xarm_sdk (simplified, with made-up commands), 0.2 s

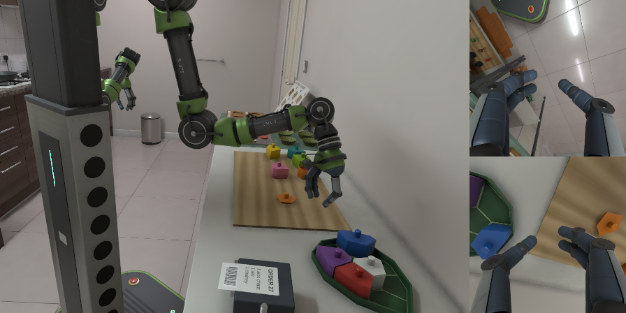R 254 -637 949, 4 9 -100, 38 92 10, 31, tips 0 -25 146, 12 24 147, -12 23 147. L 348 413 1012, 2 -10 -99, -18 98 -10, 31, tips 0 25 145, 12 -24 146, -12 -24 146. Base. Camera -536 -915 1353, 75 56 -35, 61 -79 6
right.set_servo_cartesian([254.5, -636.6, 948.8, 174.5, -0.1, 157.4])
right.set_gripper_position(211)
right.move_thumb(0.0, -24.9, 145.6)
right.move_index(11.5, 23.7, 146.7)
right.move_middle(-11.5, 23.2, 146.7)
left.set_servo_cartesian([348.2, 413.4, 1012.2, -174.2, 0.3, -169.8])
left.set_gripper_position(212)
left.move_thumb(0.0, 24.8, 145.5)
left.move_index(11.5, -23.6, 146.4)
left.move_middle(-11.5, -23.8, 146.2)
base.move(0.0, 0.0, 0.0)

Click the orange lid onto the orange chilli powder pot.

right.set_servo_cartesian([302.8, -561.9, 948.1, 174.1, 0.2, 184.9])
right.move_thumb(0.0, -24.9, 145.5)
right.move_index(11.5, 23.8, 146.7)
right.move_middle(-11.5, 23.1, 146.8)
left.set_servo_cartesian([348.2, 413.6, 1012.1, -174.1, 0.4, -169.8])
left.set_gripper_position(211)
left.move_thumb(0.0, 25.5, 145.3)
left.move_index(11.5, -23.9, 146.4)
left.move_middle(-11.5, -23.6, 146.1)
